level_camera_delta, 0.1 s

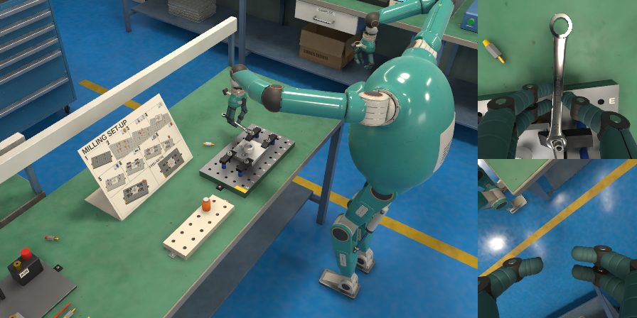R 600 1159 1988, -1 100 0, -35 -1 94, 30, tips 0 -24 130, 12 23 131, -12 23 130. L 3 1223 1628, -4 100 -4, 73 6 69, 8, tips 0 13 145, 12 -12 147, -12 -12 147. Base. Camera 1311, 1 66 75, 100 -1 0

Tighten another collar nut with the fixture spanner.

R500500500500500500499t500500500i500500500m500500500 L496500503500500500492t500489495i500512495m500511496 B500500500
